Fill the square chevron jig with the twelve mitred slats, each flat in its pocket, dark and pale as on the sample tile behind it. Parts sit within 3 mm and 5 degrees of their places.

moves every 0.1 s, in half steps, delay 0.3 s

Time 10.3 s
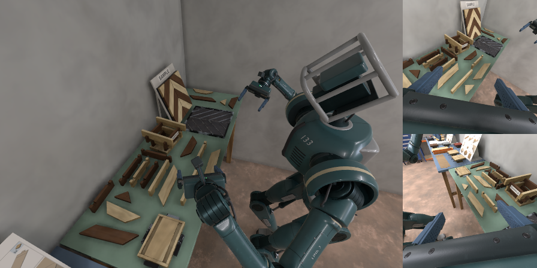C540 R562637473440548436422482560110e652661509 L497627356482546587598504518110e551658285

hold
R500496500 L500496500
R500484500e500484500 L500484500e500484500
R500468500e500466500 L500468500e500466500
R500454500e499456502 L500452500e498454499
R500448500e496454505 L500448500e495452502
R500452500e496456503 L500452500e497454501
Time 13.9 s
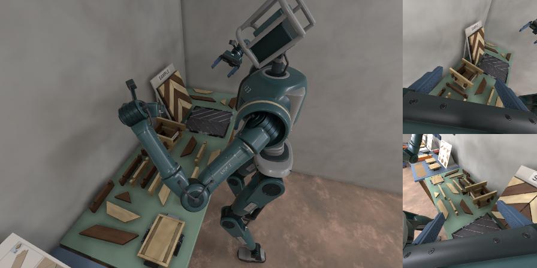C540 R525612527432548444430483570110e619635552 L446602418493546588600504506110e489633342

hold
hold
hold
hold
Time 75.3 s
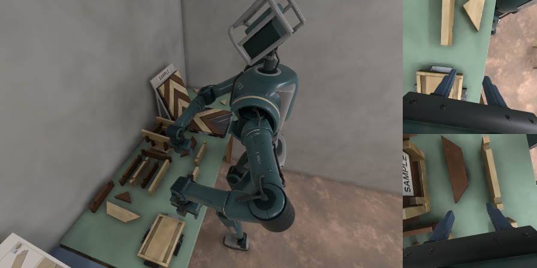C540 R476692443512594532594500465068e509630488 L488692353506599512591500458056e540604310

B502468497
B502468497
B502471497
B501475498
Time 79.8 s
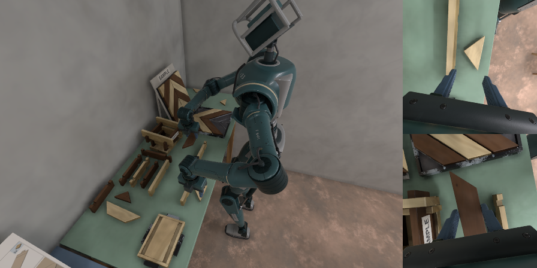C540 R486689476510594533596501470047e517635523 L492692377506599512590500456056e545604333

R519496540502462501500
R519498544501462503500
R520498547499462502500
R521500550500462500500
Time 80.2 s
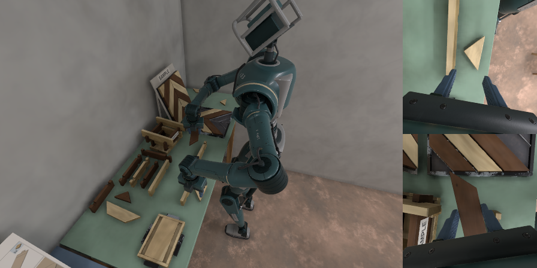C540 R490688483499594534600501497047e518634533 L492692377506599512590500456056e545604333

R519500553500462500500
R518500555499464502500
R517502557499464502500
R516502559499464502500
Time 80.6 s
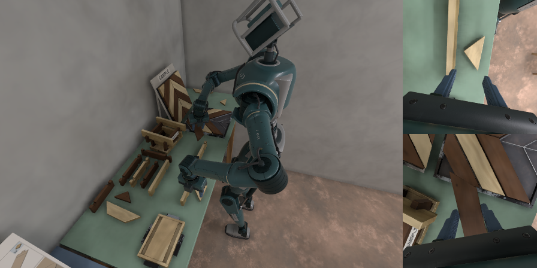C540 R494688494489594532597503526047e522632547 L492692377506599512590500456056e545604333

R512502559499462502500
R507502559499462502500
R494502559500462500500
R483502558497464501500
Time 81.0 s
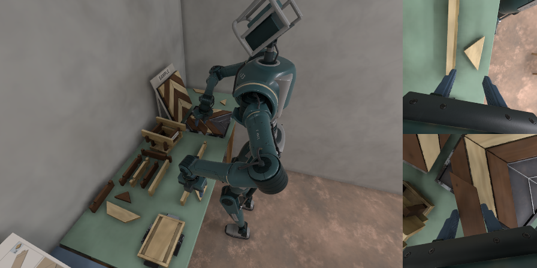C540 R498688506479594527586504551047e529628562 L492692377506599512590500456056e545604333

R482504562497464501500
R484504567499462502500
R491504571499462502500e562466556
R496504573497462501500e571464556
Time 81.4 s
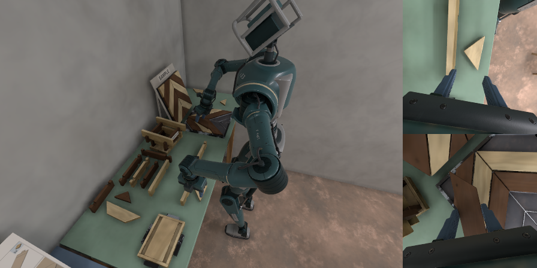C540 R495689519472594519569505572047e538622575 L492692377506599512590500456056e545604333

R505504573497462501500e578470550
R512506572499462502500e582474546
R520508565499462502500e578474537
R522506561497462501500
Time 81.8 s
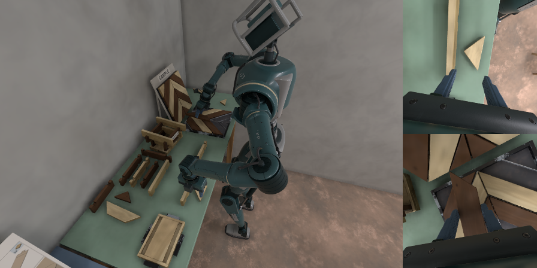C540 R495689534468594510546506589047e553616587 L492692377506599512590500456056e545603333

R521506554497464501500
R519506549497464501500
R510508545498462499500
R502508543498462499500
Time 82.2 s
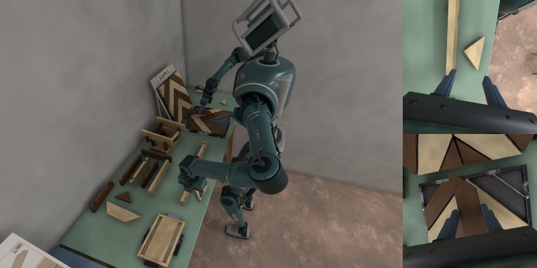C540 R499691547465594499519508598047e569611594 L492692377506599512590500456056e545604333

R493508543500462500500
R489508541499462502500
R487510536497460501500
R490510531498462499500
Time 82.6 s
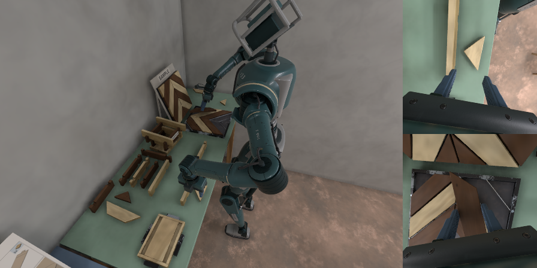C540 R500693557467594489492509599047e576608595 L492692377506599512590500456056e545604333

R492510523500466500500
R495510515500470500500
R497510512500480500500
R496512509
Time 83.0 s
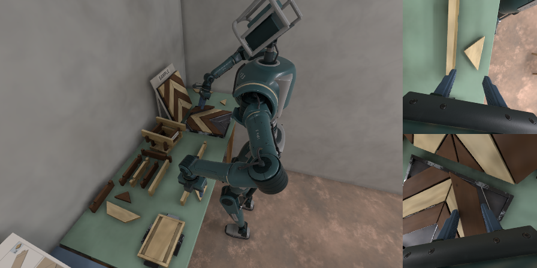C540 R498695564472594480467510594047e576608595 L492692377506599512590500456056e545604333

R497508505500498500500e494498499
Re496492500
hold
hold
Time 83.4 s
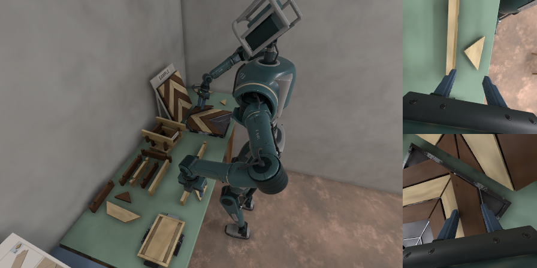C540 R498697566474594477458510590047e574609595 L492692377506599512590500456056e545604333

R499506502499500502500 L503504499506494512500
R496514503498500504500 L505502503511488523500
R497520501 L517488524509490518500
R500522500 L523482549
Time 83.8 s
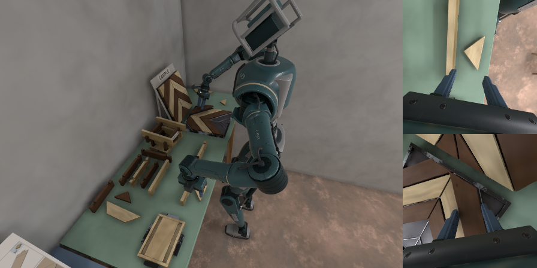C540 R497697566474594477458510590047e574608595 L492692377503599514591503458056e547604333

R500518500 L521514554
R499510502 L517554543e429488500
R496502503 L510570525e414486504
R498502504 L504564511e426494507
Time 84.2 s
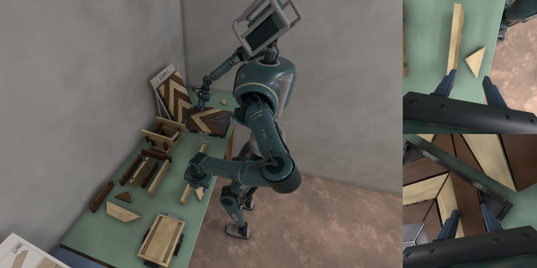C540 R497702566472593477458510590047e573610594 L496692385494598517592512462056e550603333

R499504502502500501500 L501544503e451500505
R500506500 L502524501e474500503
R500506500502500501500 L500510500e488500501
Le496498500
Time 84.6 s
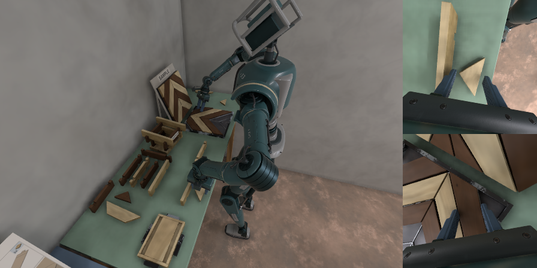C540 R497702566472593477458510590047e573610594 L498705388494598518592512462056e535601334

hold
hold
L500498500494500488500
R500506500500500500513 L503496499491500478500
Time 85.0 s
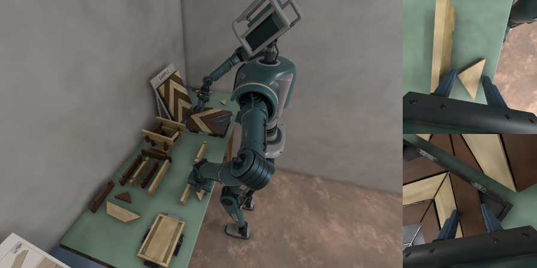C540 R497702566472593478458509590047e572610594 L498706388494598518592512462056e534601334

L500496500493500481500
L500498500497500492500
hold
R503500499 L502500501500500500483
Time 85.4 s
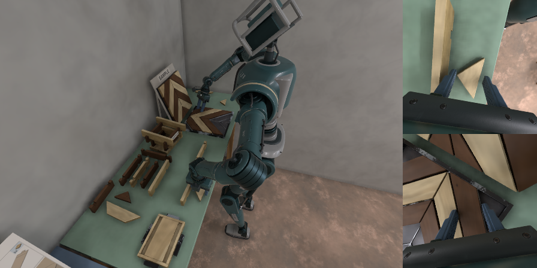C540 R497702566472593478458508590060e572610594 L498706388505599513592501462056e530602335

R502488501
R499474502 L500498500
R497464501 L500486500
R500466500 L500468500
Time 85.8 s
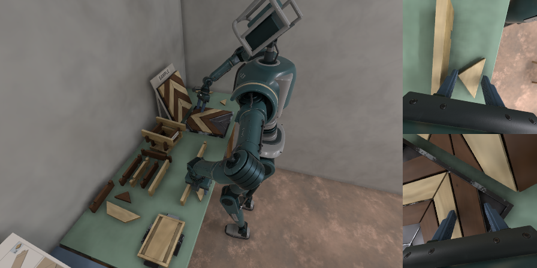C540 R497702566472593478458509590060e573610594 L498706388505599513592500462046e529602335

R500478500 L500438500
R500492500 L500420500500500500490
L500442500
L500478500
